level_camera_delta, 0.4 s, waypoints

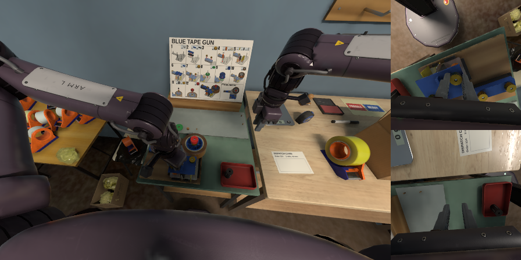R 248 405 331, 1 100 0, -10 0 -100, 25. L -87 477 194, 0 100 0, -83 0 55, 23. Base. Head 6 53. Camera 1438, 0 80 60, 100 0 0

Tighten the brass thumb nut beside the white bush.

R499500500 L501500500500600500491 B500500500 E501500
